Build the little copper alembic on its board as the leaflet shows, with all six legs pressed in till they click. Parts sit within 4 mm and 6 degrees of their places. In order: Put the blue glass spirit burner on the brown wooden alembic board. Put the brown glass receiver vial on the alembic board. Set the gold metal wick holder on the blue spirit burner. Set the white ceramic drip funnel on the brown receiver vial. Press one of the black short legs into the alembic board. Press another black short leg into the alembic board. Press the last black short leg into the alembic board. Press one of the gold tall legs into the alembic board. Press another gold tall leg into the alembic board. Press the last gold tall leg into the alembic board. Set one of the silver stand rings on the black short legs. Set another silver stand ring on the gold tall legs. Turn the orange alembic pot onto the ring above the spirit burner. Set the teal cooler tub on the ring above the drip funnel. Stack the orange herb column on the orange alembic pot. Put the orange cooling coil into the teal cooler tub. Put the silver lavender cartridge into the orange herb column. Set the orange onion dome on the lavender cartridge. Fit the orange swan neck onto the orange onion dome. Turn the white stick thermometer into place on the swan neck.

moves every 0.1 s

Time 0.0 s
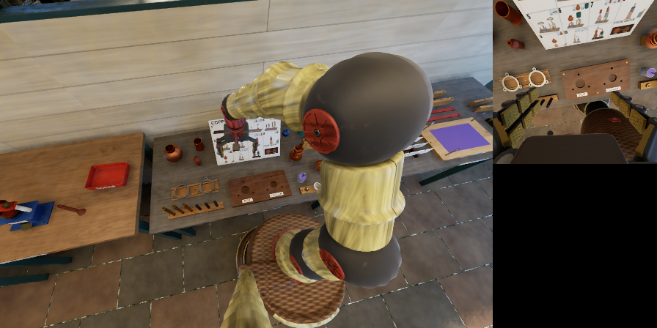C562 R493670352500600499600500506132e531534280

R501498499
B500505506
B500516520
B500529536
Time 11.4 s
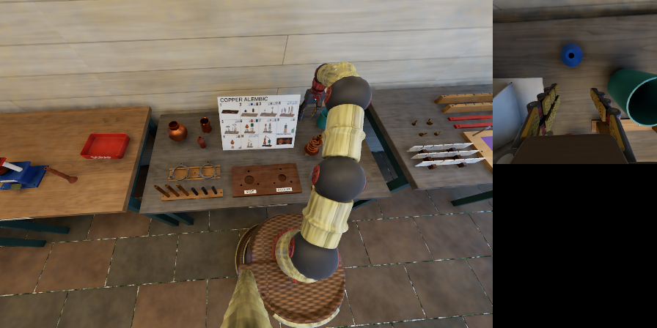C563 R593698433500600499600500506065e570583340

hold
R498498510
R496499523
R494500535
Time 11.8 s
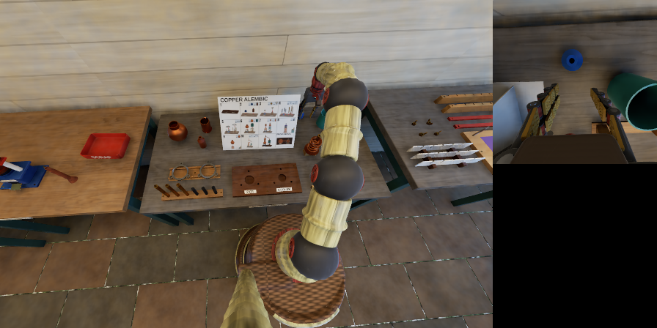C563 R593698436500600500600500506065e570587344

R494500539
R494499533
R496498522
R498497510
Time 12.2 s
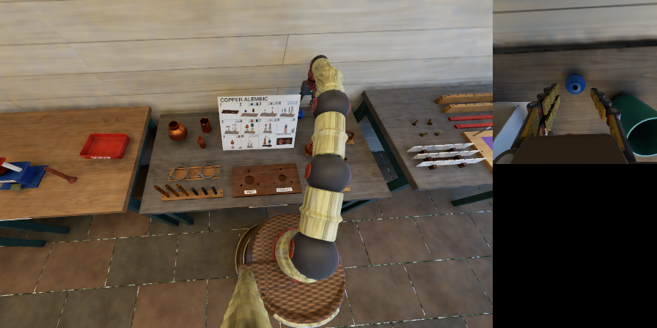C563 R591699450500600499600500506065e569603351

hold
R499498499
hold
R499499499
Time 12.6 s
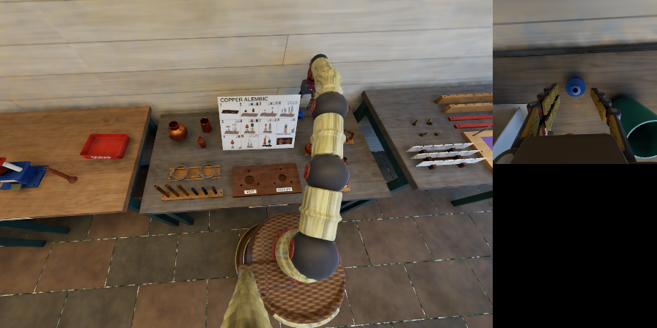C563 R591699452500600499600500506065e569604352

R500506499
R500513499
R500520499
R500521499
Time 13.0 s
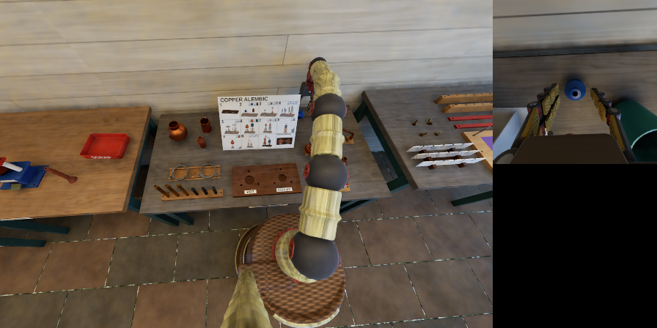C563 R591704452500600499600500506065e569607352

R499517498
R499511498
R499504498
hold
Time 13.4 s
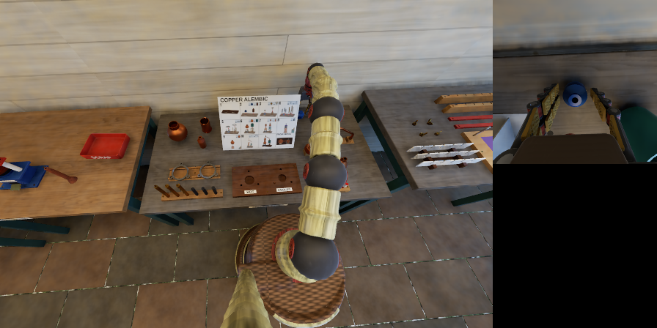C563 R591710452500600499600500506065e570611353

hold
R499498498501500500481
hold
hold
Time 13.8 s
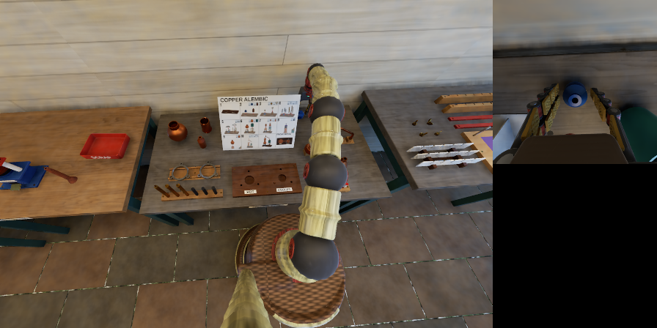C563 R591710452500600500600500506065e570610353

hold
hold
hold
hold
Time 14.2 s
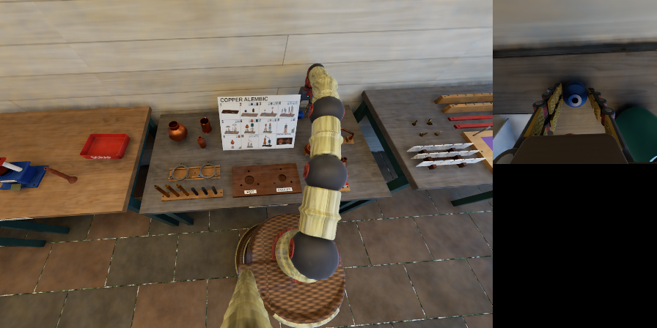C563 R591710452500600500600500506052e570610353

hold
R499496498
R499487498500500500496
R499475498
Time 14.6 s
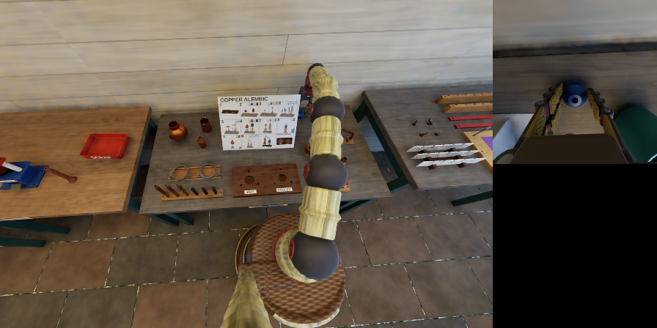C563 R591710452500600500600500506049e569609352

R500458499
R499447498
R499440497
R499440496
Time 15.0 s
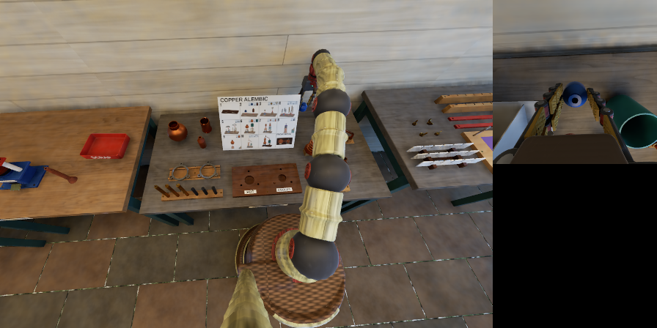C563 R591693452500600501600500506048e569599350

R499440492
R499443486
R499447476
R499455465
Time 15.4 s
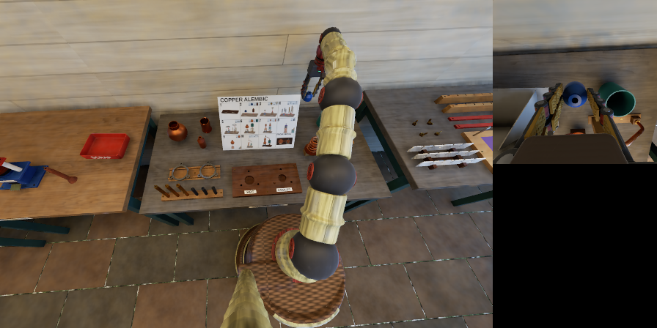C563 R591670448500600501600500506048e568584344

R499469453
R498483446
R497497442
R495505443
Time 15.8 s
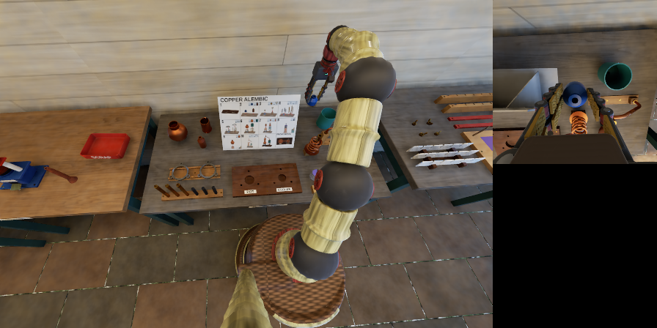C563 R590660427500600501600500506048e566562327

R491511444
R486513445
R480512446
R475512449
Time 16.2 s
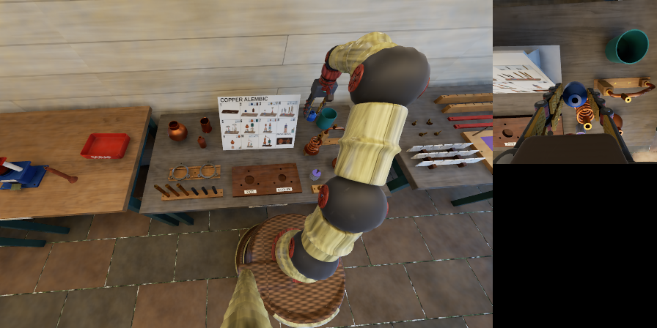C563 R586665408500600501600500506048e563550312

R469512452
R465513455
R461512459
R459512461
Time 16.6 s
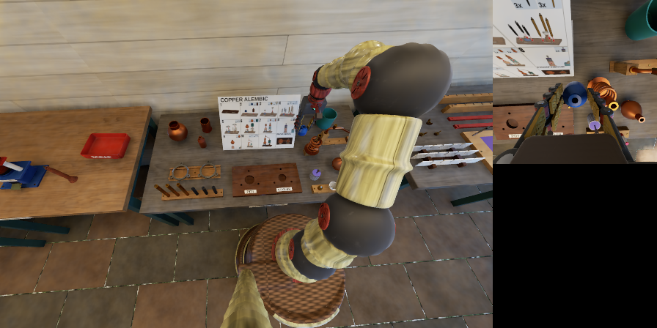C562 R571671387500600501600500506048e556543301

R457512463
R456513464
R455513465
R455512465
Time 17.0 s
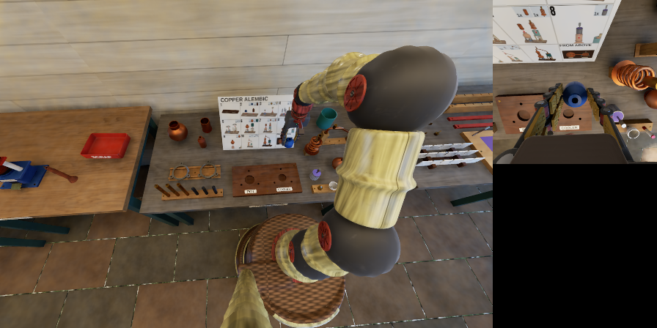C562 R553677373501600501600499506048e549540293

R456512465
R456512465
R456512465
R456512465
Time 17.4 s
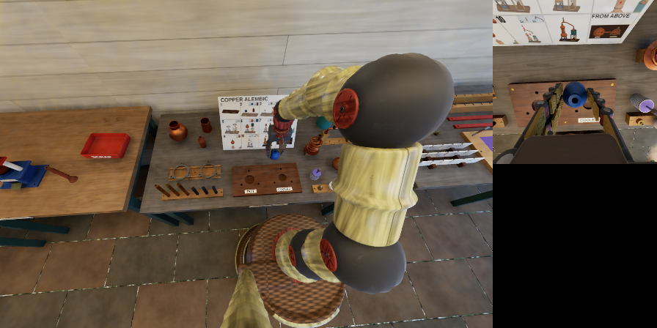C562 R537682361501600500600499506048e543538286

R456513465
R456514465
R457517467
R460521469
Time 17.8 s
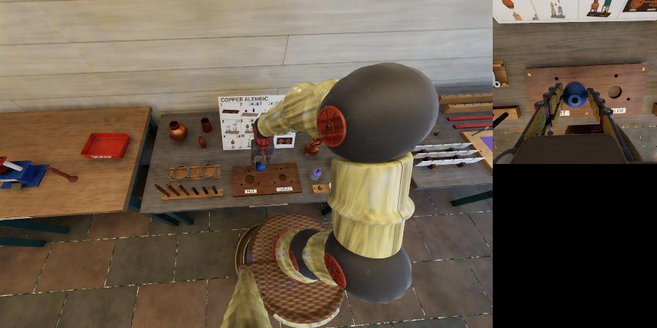C562 R517689346501600501600499506048e537538283

R468526475
R478527482
R489523490
R496517497
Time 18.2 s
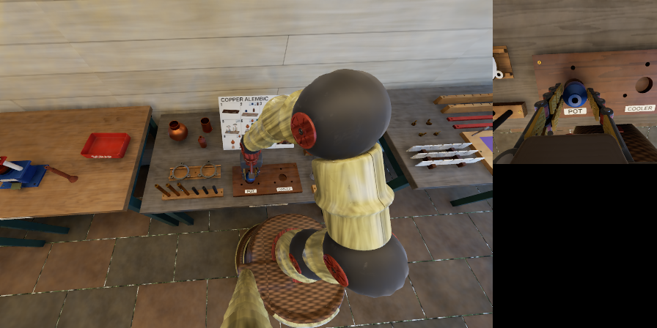C562 R507700338501600500600499506048e531542287

R500508500
R500502500
hold
hold
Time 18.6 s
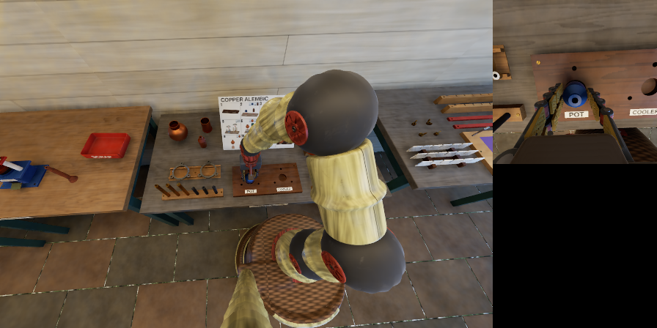C562 R507703338500600500600500506048e529544289

hold
hold
R502498500
R503498500
hold
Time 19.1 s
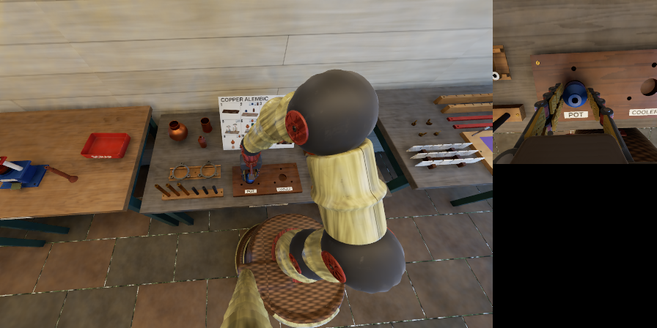C562 R507703338500600500600500506048e530544289

R502499499
hold
hold
hold
R500501499
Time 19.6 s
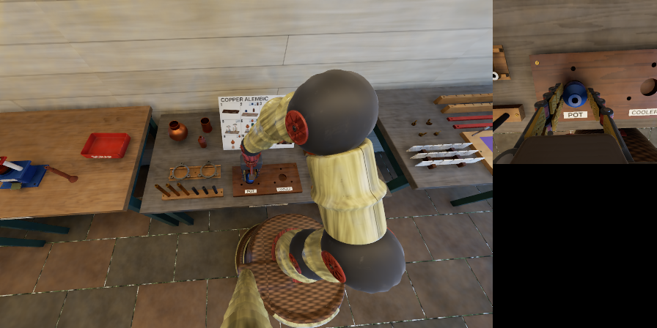C562 R507703338500600500600500506048e530544289

R500503499
R500504499
R500502499
R501502499
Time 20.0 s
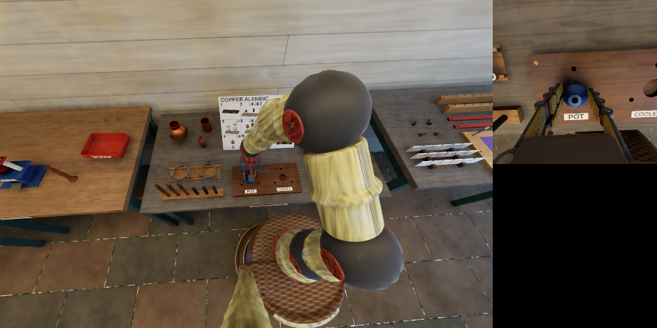C562 R507705338500600500600500506048e529545290

R501502499
R501503500
R501503500
R501504499
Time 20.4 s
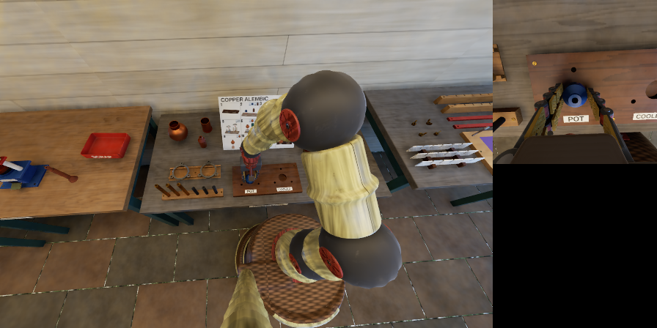C562 R507707338500600500600500506048e528546292

R501504499
hold
R501498499
hold
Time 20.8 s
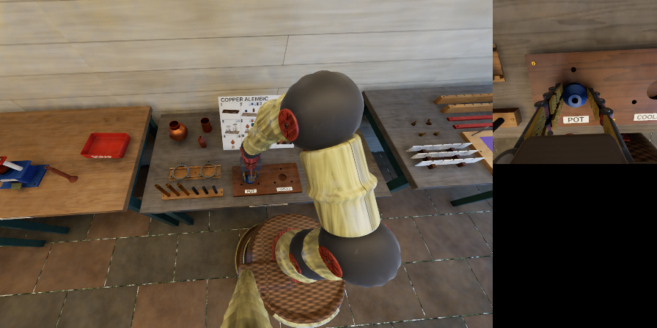C562 R507708338500600500600500506049e528547292

hold
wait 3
R501498500500500500514
hold
hold
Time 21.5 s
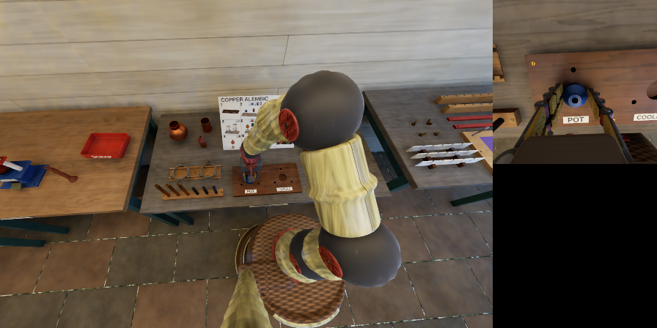C562 R507708338500600500600500506048e528546292

hold
hold
hold
R500499499
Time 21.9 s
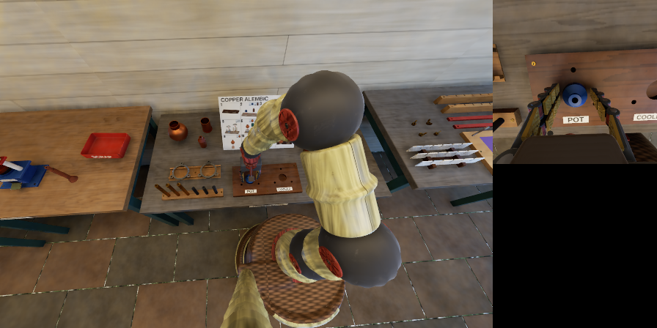C562 R507708338500600500600500506063e528546292

hold
R501497499
R501490499
R501481499
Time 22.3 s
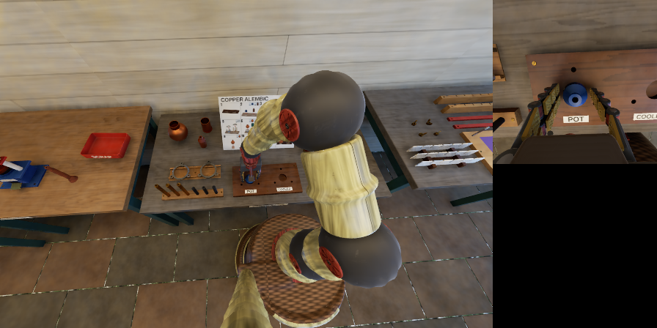C562 R507707338500600500600500506063e528546291

R501472499
R501468499
R501471500
R501478500
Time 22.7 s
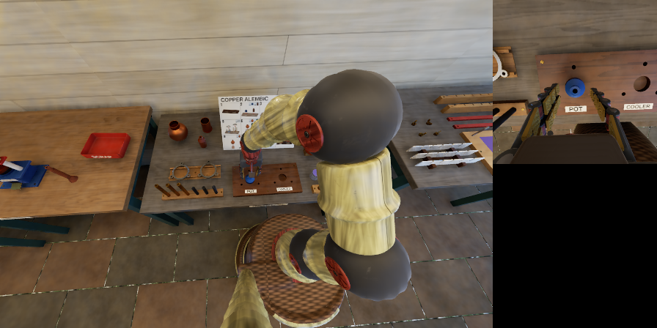C562 R507695338500600501600500506063e532540283

R502489499
hold
R501499499
hold
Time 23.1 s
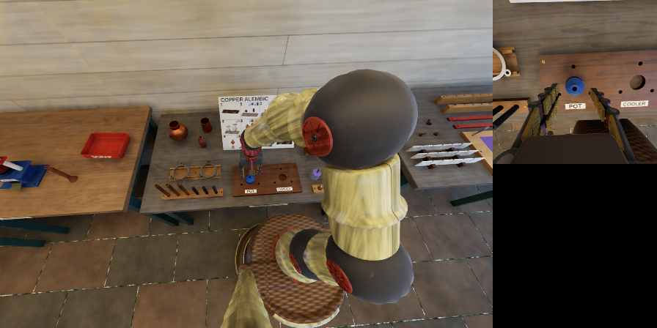C562 R507693338500600500600500506063e533539282

B500501500
B499509500
B498523500
B497537500
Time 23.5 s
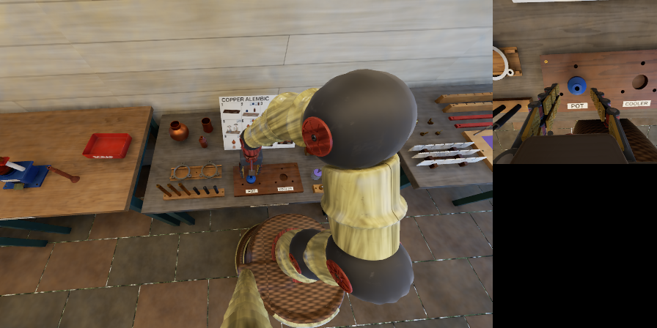C562 R506693338500600500600500506063e531539281

B496544501
B496544501
B497537500
B498524500
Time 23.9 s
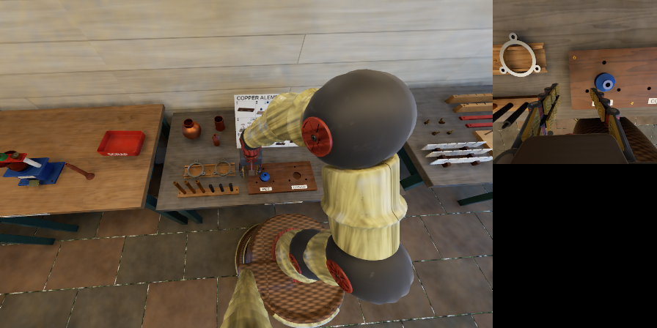C562 R508693338501600500600499506063e532539282

R505498500500500501500
hold
hold
hold
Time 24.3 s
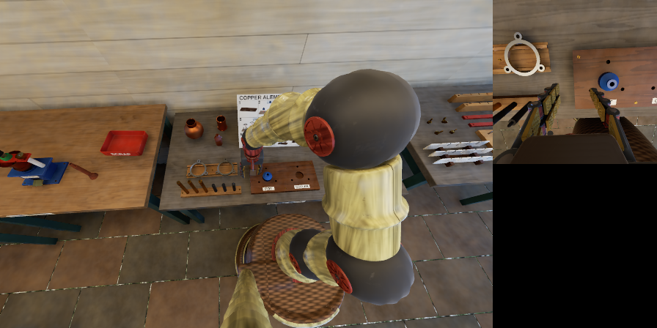C562 R508693338500600500600500506063e533539281

R497499499
hold
hold
hold
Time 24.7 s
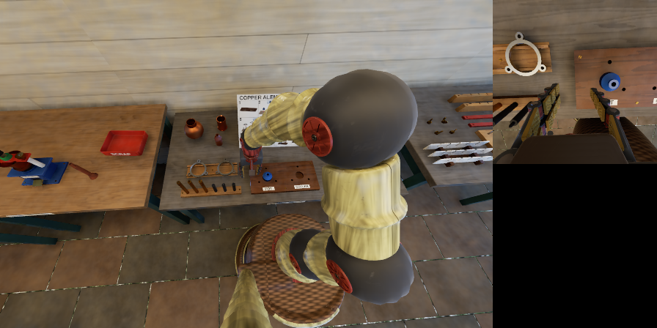C562 R507693338500600500600500506063e533539282

R493497509500500500494
R484495520
R475493533
R471492540
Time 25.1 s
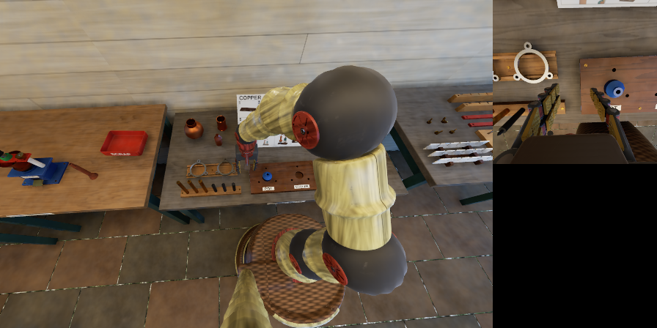C562 R501692346500600500600500506062e530541287

R467490544
R466490544
R466490544
R467491544
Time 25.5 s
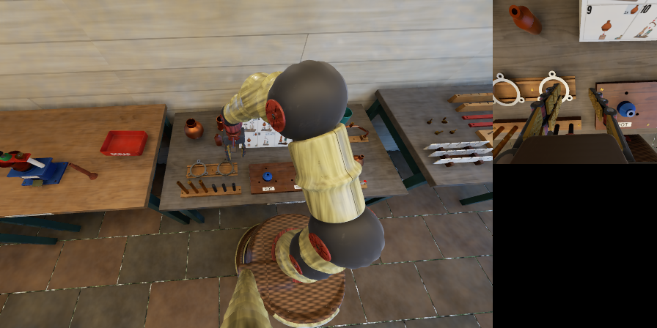C562 R488688364501600499600499506057e523546297

R467490544
R467491544
R467490544
R467492544
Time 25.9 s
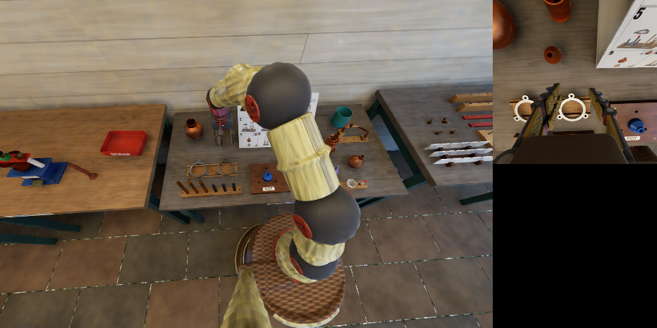C562 R474685382501600499600499506057e515554308

R469495541
R473501536
R481507525
R490511513
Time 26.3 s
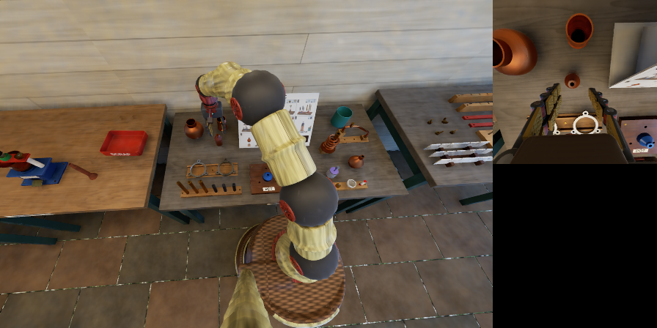C563 R464685396501600499600499506057e508564318

R497508504
hold
hold
R501498499
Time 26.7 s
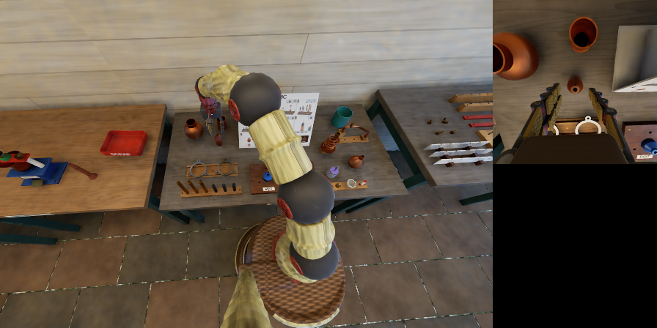C563 R462688399500600500600500506057e507566319

R501501499
R501511500
R502522500
R502532500
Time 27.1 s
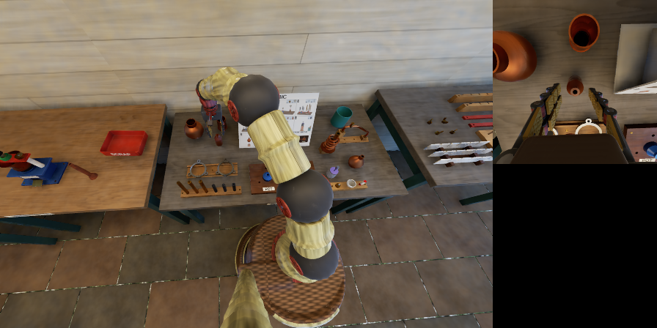C562 R462692399500600500600500506057e507568321

R501533501
R501528499
R501519499
R501509498
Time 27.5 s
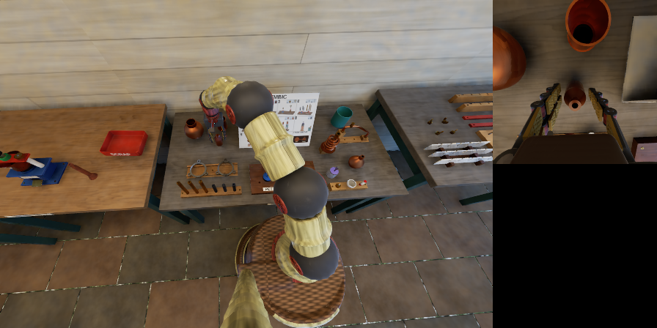C563 R463705399500600500600500506057e505574324

hold
hold
R501498499500500501481
hold
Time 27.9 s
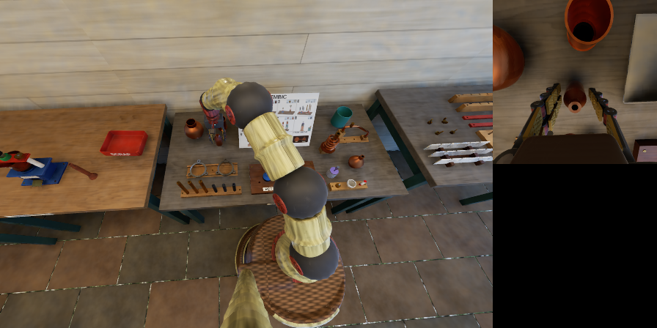C563 R462706399500600500600500506057e505575324

R501498500
hold
hold
hold
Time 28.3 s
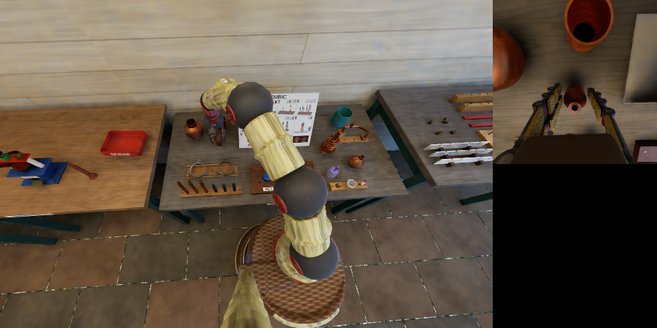C563 R462706399499600500600501506049e505575325

hold
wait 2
R501498499500500500496
R501496499
R502487498
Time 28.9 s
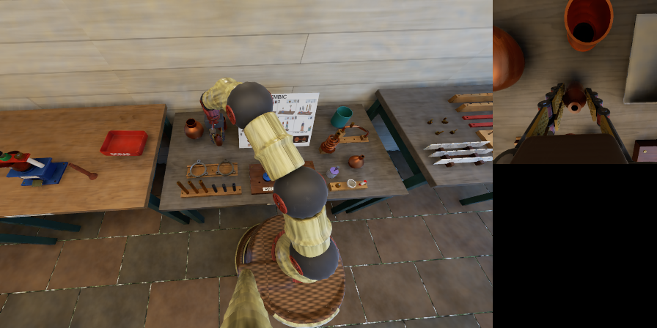C563 R462706399500600500600501506041e505575325

R504475497
R515463493
R527460487
R541466480500500500500
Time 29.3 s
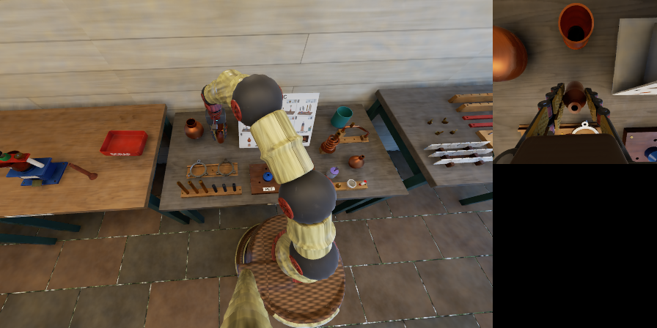C563 R468694396499600500600501506041e510565319

R549477476
R553489474
R554496474
R555500474
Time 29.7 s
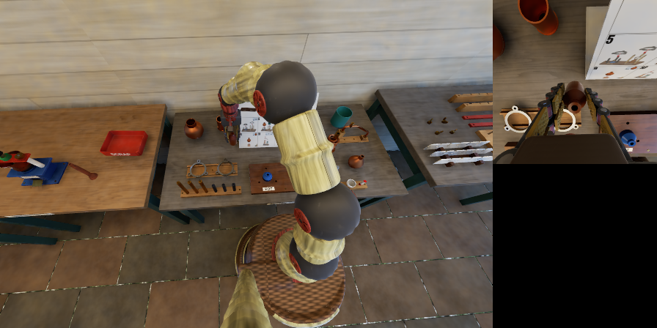C562 R485688388499600501600501506041e521554310

R555502473
R555502473
R555502473
R555502473
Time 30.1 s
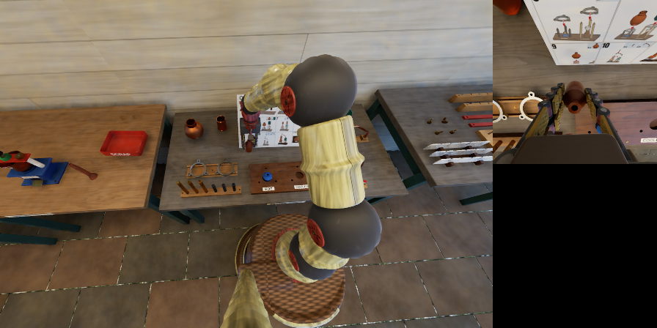C562 R509690376499600500600501506041e532548303

R555502473
R555502474
R555502474
R555503474
